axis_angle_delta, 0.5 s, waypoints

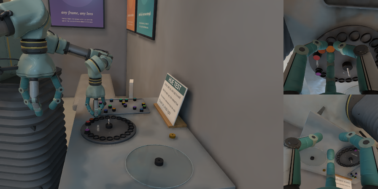R 361 -321 254, 0 0 -100, -30 95 0, 39, tips 0 -28 147, 24 14 147, -24 14 147. L 382 100 49, -1 0 -100, 65 76 -1, 16, tips 0 15 146, 13 -8 146, -15 -9 146. Base. Camera 676 -838 491, -7 94 -33, 99 9 5

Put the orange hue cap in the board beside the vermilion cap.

right position: 0.0 0.0 0.0; rotation: -0.16 -0.15 -0.98 0.4; gripper: 4.0; index: 0.0 0.0 0.0; middle: 0.0 0.0 0.0
left position: 0.0 0.0 -0.8; rotation: -0.63 0.61 -0.47 0.1; gripper: 0.1; thumb: 0.0 -1.0 -0.5; index: -1.3 0.7 -0.7; middle: 1.2 0.7 -0.6
base: 0.0 0.0 0.0
